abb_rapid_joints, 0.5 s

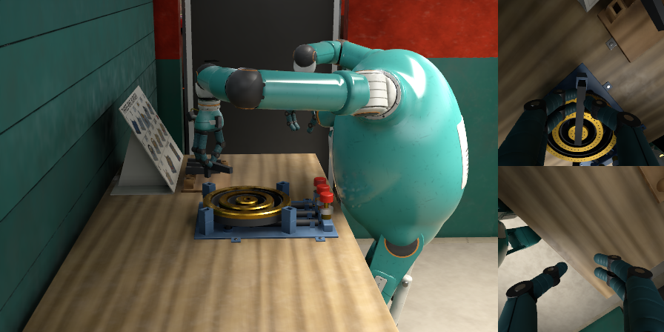R joints 76 76 -54 141 98 -92 104, 288 -205 154, 1 0 -100, 94 -35 1, 39, tips 0 -29 145, 12 27 147, -12 27 147. L joints 88 67 -73 106 -85 86 -57, 452 216 139, 1 -1 -100, -43 -90 0, 6, tips 0 11 144, 12 -11 146, -12 -11 146. Torso joints 482. Base. Camera -183 1830 628, 29 -91 -28, -95 -31 0
T_ROB_R: MoveAbsJ [75.7,75.7,-53.6,141.5,97.6,-92.3,103.8], vmax, fine, tool0;
T_ROB_R: g_MoveTo 38.8;
T_ROB_R: Set_thumb [0.0,-28.8,145.3];
T_ROB_R: Set_index [11.5,27.0,146.7];
T_ROB_R: Set_middle [-11.5,27.3,146.9];
T_ROB_L: MoveAbsJ [88.4,67.2,-72.8,106.2,-84.5,85.7,-57.2], vmax, fine, tool0;
T_ROB_L: g_MoveTo 5.5;
T_ROB_L: Set_thumb [0.0,11.3,144.4];
T_ROB_L: Set_index [11.5,-11.2,146.1];
T_ROB_L: Set_middle [-11.5,-11.5,146.1];
Set_torso [481.6];
Set_base [0.0,0.0,0.0];

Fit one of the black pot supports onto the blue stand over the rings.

T_ROB_R: g_MoveTo 38.5;
T_ROB_R: Set_thumb [0.0,-28.5,146.1];
T_ROB_R: Set_index [11.5,26.7,146.7];
T_ROB_R: Set_middle [-11.5,26.5,146.8];
T_ROB_L: MoveAbsJ [87.8,67.3,-73.0,106.2,-84.7,85.5,-58.1], vmax, fine, tool0;
T_ROB_L: g_MoveTo 0.0;
T_ROB_L: Set_thumb [0.0,-17.1,127.1];
T_ROB_L: Set_index [11.5,11.5,134.4];
T_ROB_L: Set_middle [-11.5,11.4,134.2];
